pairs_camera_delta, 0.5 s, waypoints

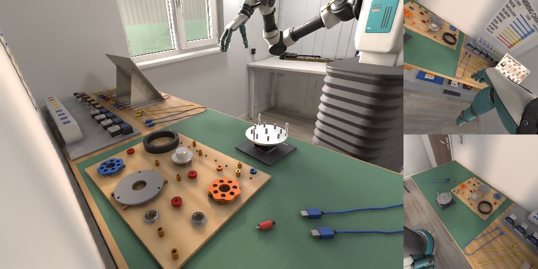R 160 -410 969, 9 87 48, -92 26 -30, 96, tips 15 -12 123, 21 106 124, 4 106 125, -13 107 122, -28 104 102. Base. Camera 387, -9 -87 -48

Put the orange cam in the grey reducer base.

position x=+0 y=-1 z=-1 rotation rx=+0.1 ry=-0.1 rz=+0.1 grip=-16 index index_x=-5 index_y=+0 index_z=+0 middle middle_x=+1 middle_y=-55 middle_z=-23 ring ring_x=+1 ring_y=-48 ring_z=-10 little little_x=+3 little_y=-33 little_z=+6
